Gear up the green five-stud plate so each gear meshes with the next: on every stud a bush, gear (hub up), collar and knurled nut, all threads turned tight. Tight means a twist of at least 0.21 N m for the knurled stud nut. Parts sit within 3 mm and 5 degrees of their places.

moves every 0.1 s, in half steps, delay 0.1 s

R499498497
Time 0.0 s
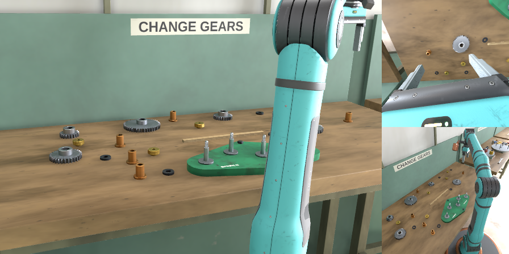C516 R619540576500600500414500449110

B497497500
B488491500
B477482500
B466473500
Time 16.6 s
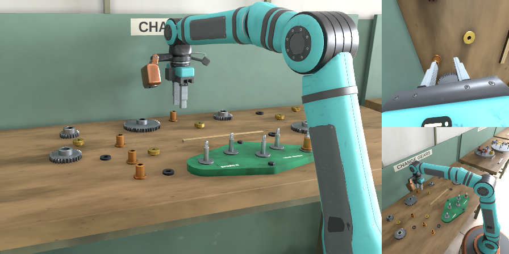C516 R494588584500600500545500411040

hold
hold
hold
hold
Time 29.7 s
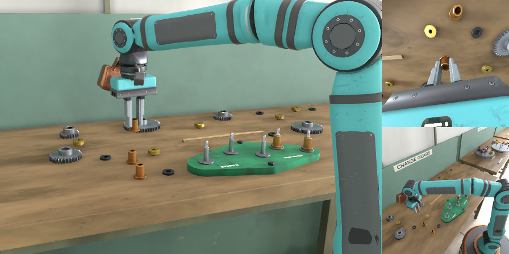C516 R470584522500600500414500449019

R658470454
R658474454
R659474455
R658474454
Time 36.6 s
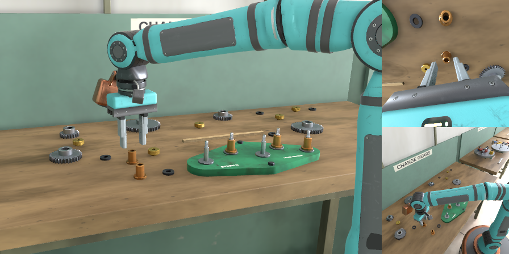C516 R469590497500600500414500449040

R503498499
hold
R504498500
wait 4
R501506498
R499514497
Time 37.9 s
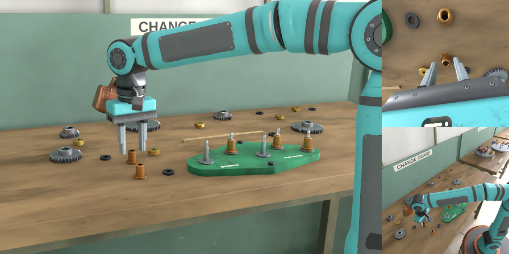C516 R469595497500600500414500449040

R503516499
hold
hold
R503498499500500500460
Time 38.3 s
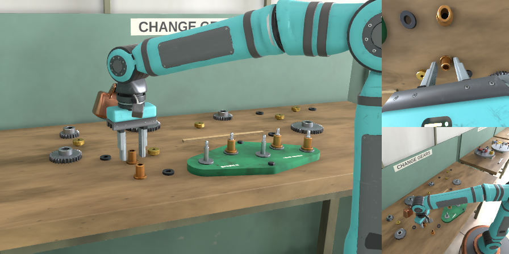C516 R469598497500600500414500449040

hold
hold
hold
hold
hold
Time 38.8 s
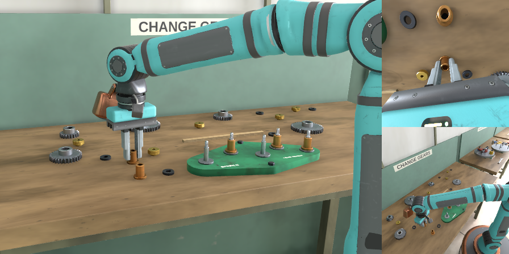C516 R469598497501600500414501449019

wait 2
R503484499
R505470498
R517442496
R535422492
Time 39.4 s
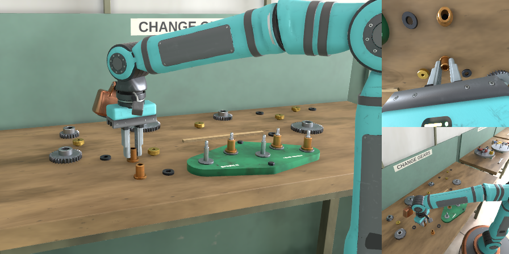C516 R469594496500600500414501449019

R572416487
R606422481
R634434477
R645446475
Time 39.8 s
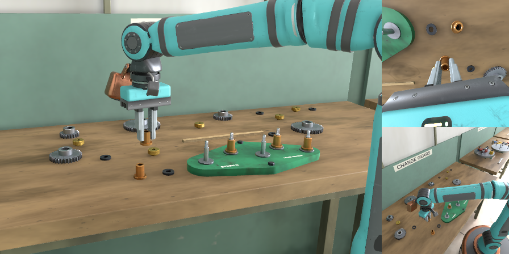C516 R483582494500600500414500449019

R643456474
R639466475
R621480477
R602492482
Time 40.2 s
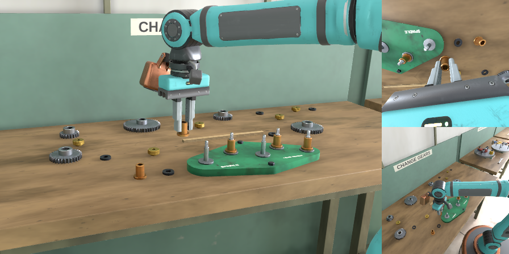C516 R505576491500600500414500449019

R570504487
R542510491
R521510495
R510506497
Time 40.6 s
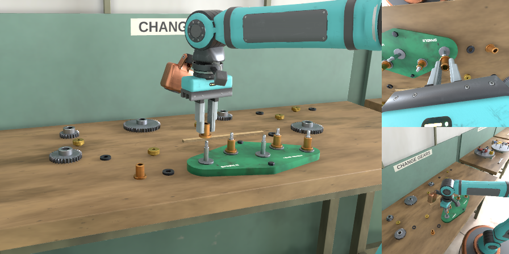C516 R514578489500600500414500449019

hold
hold
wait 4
R501508498
R501518498
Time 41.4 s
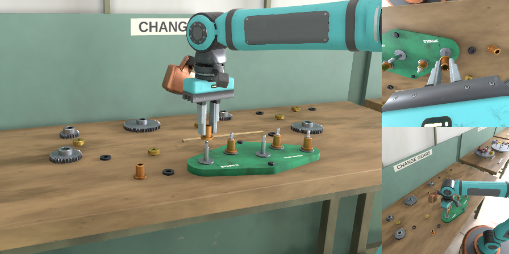C516 R514578489500600500414500449019

R501528498
R501534498
R501538498
R501540498
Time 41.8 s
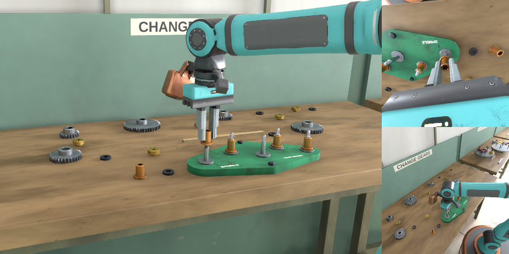C516 R514582489500600500414500449019

R501540498
R501540498
R503536499
R503530499
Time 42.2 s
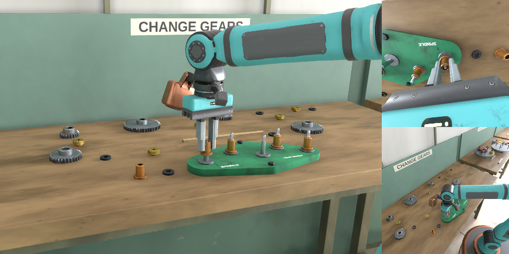C516 R514589489501600500414500449019

hold
R501508498
hold
hold
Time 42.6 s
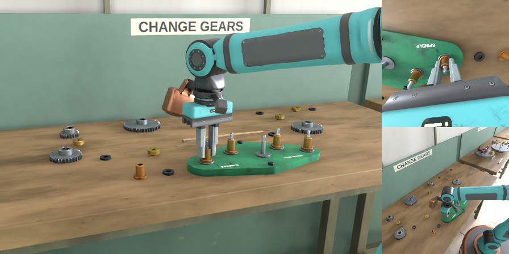C516 R514592489500600500414500449019

R501500498500500500510
R501498498500500500521
hold
hold
hold
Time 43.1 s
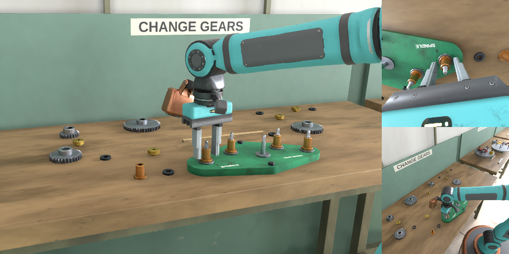C516 R514593489501600500414500449040

hold
hold
R503486499
R503470499
R501438498
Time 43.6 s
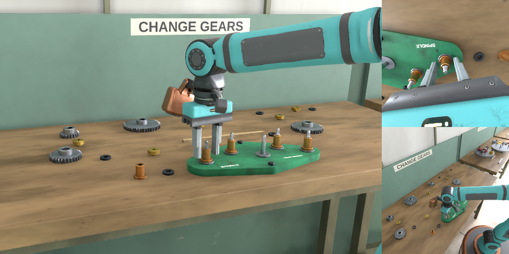C516 R514592489501600500414500449040

R494416498
R461420485
R423442472
R387480460
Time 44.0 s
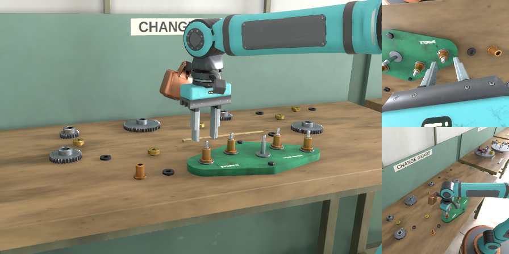C516 R509579487500600500414500449040

R370510453
R369530451
R376538454499500502500
R394542458
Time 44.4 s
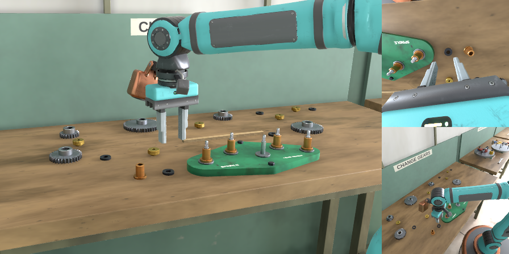C516 R491581481501600500414501449040

R416542467
R443536476
R466528487
hold
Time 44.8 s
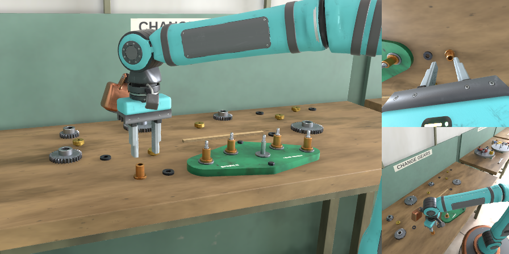C516 R478589476501600500414501449040

R494508498
hold
hold
R503498499
hold
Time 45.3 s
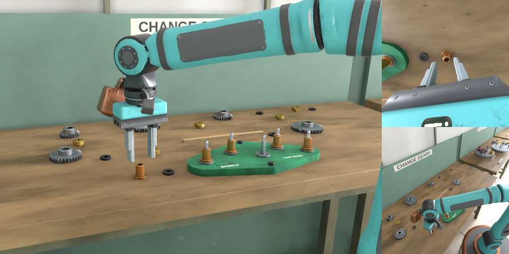C516 R477590476500600500414500449040

R503498499
R501506496
R500514494
R498528493
R498538495
R500538496
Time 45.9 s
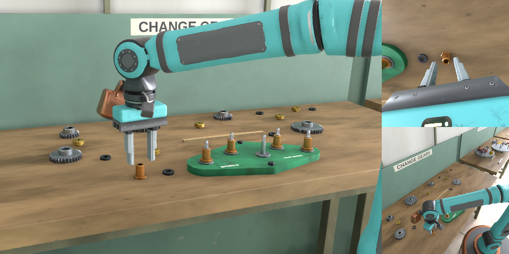C516 R476593475500600500414500449040

R501528498
R503516499
hold
hold
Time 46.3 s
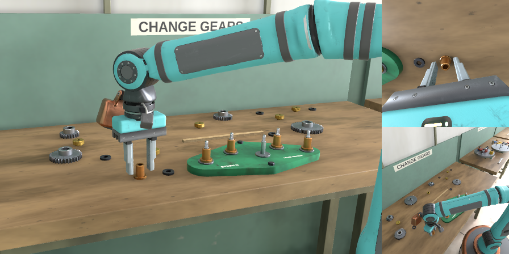C516 R476598475500600500414500449040

R503498499500500500460
hold
hold
hold
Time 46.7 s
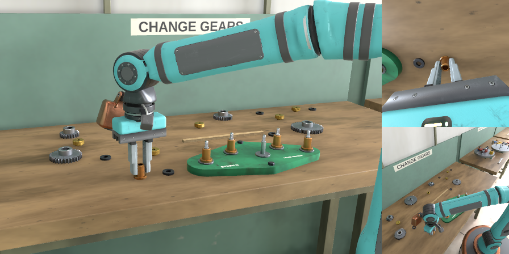C516 R476598475500600500414500449019

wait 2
R503484499
R504466500
R519436505
R542412514
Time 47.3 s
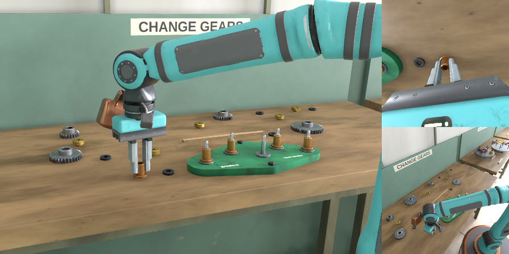C516 R476595475500600500414500449019

R580404527
R613412540
R638430548
R649446552
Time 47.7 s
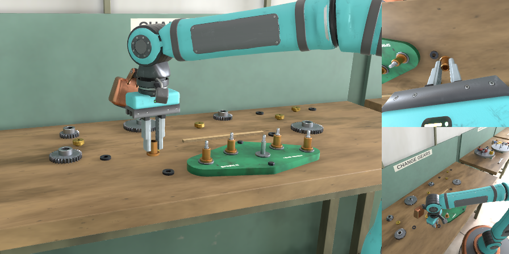C516 R488581479500600500414500449019

R657464555
R661476555
R663486555
R663492555
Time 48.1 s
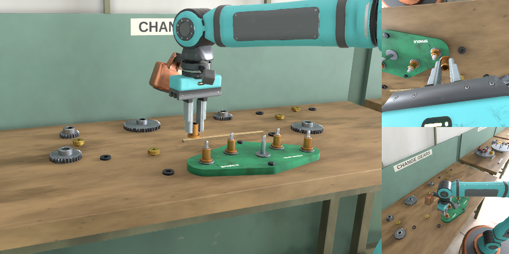C516 R509576487499600499414499449019

R659498556
R651500553
R634504546
R612508537
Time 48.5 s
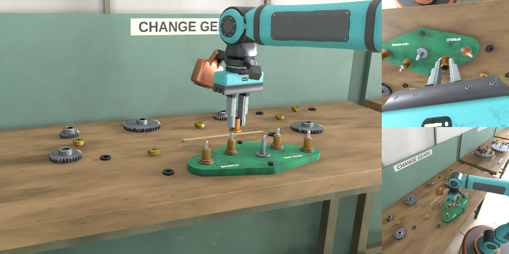C516 R534575496499600499414499449019

R582514528
R554516517
R529512509
hold
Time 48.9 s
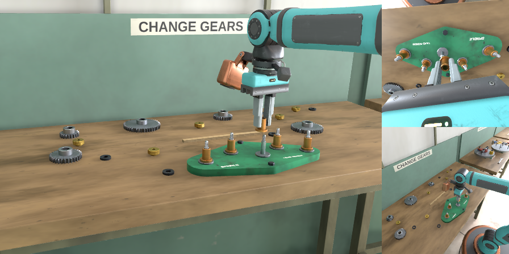C516 R549577502500600500414500449019

hold
hold
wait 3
R499498497
hold
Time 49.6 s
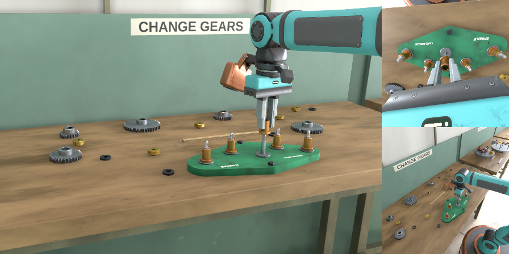C516 R551578502500600500414500449019

hold
hold
R501508498
R501518496
R501530496
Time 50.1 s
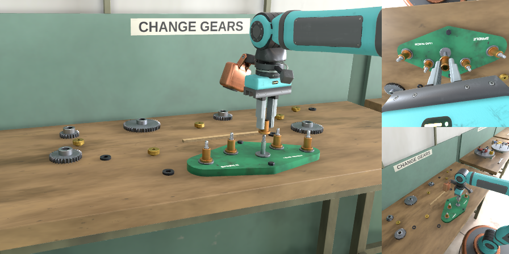C516 R550578502500600500414500449019

R501534498
R501538498
R503540499
R503540499
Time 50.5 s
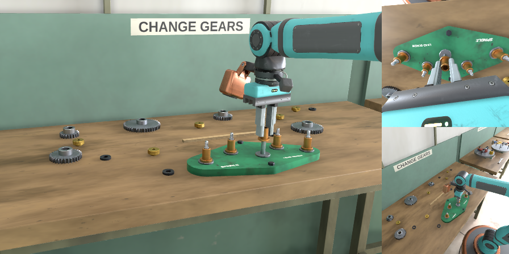C516 R550585502500600500414500449019

R501538498
R501536498
R501530498
R501518498
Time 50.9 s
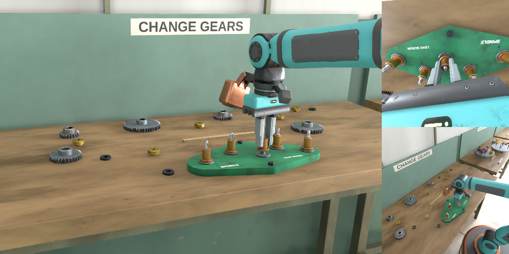C516 R550591502500600500414500449019

hold
hold
hold
R501502498500500500510
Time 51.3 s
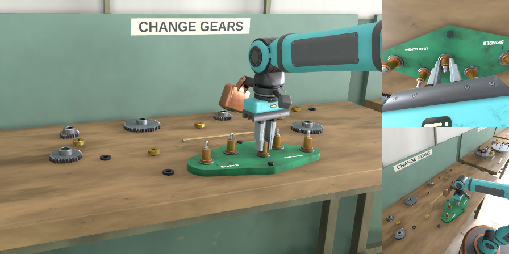C516 R550592502500600500414500449019

R501500498500500500535
R501498498
hold
hold
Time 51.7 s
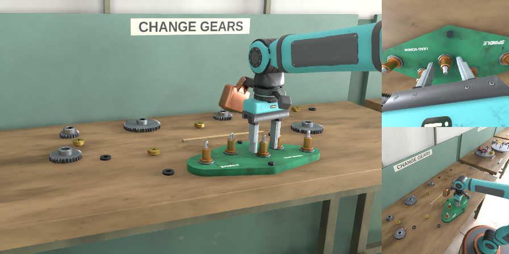C516 R550593502500600500414500449054

hold
hold
R501484498
R501468498500498500500
R501436498500488500500
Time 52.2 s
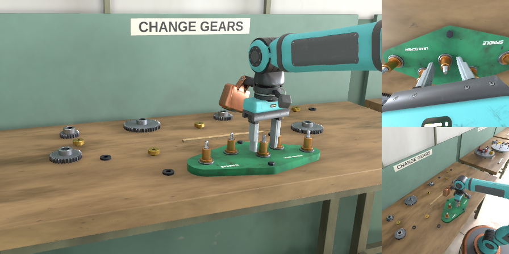C516 R550591502500600500414500449054

R494412504500476500500
R466410527500464500500
R431430555500456500500
R402462580500452500500
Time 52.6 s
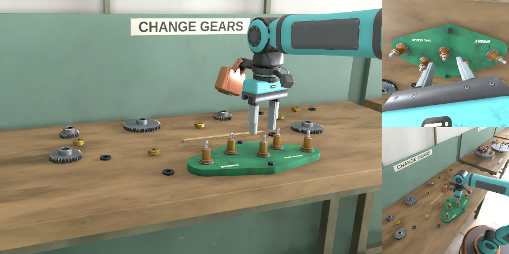C516 R546578506500600500424500435054

R384490592500452500500
R378508596500450500500
R376516597499450502500
R376518597499450502500
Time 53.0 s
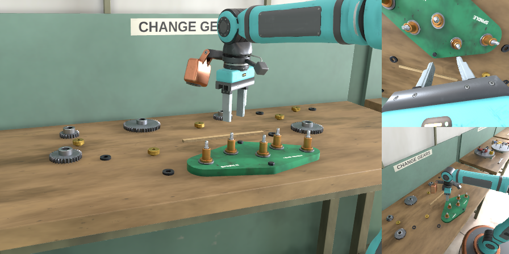C516 R530577519501600500441501419054

R375520599499450502500
R375520599500450500500
R375520599502450501500
R376518597501450503500
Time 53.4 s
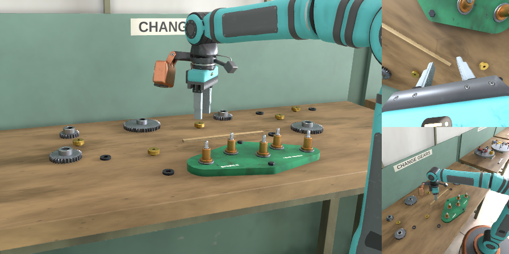C516 R507581537501600500469500405054

R376518597501450503500
R376520597499450502500
R376520597500450500500
R381522595500452500500
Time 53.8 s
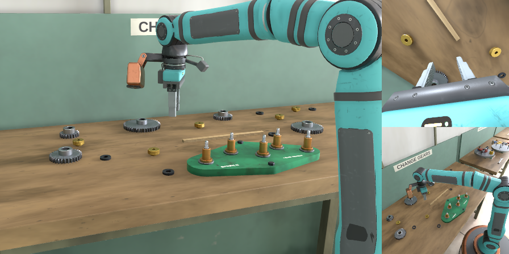C516 R487584552500600500496500400054

R388522589502454501500
R405524577501464503500
R424524563501476503500
R447524542
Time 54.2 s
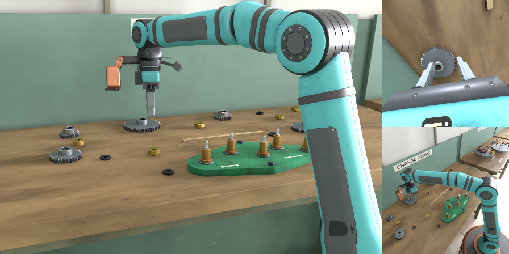C516 R471588565500600500518500402054

R469522524500494500500
R485514511
hold
hold
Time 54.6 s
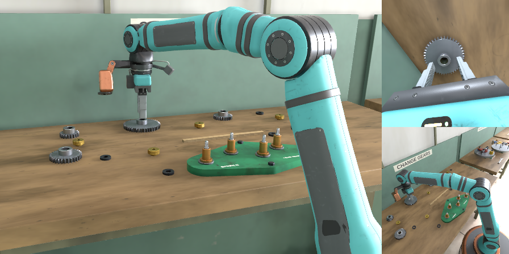C516 R467591568500600500520500402054

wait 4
R504496500
hold
hold
hold
